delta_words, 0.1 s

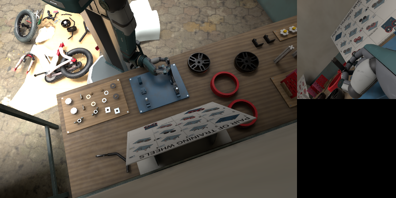R 51 754 444, 99 -9 8, 7 -12 -99, 0, tips 19 35 105, 19 56 108, 6 45 63. Base. Camera 825, -7 94 34, 100 7 0

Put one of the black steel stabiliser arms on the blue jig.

R left 1 down 5 near 3 cw 1 close 1t501509497i502486489m500500501 B500500500
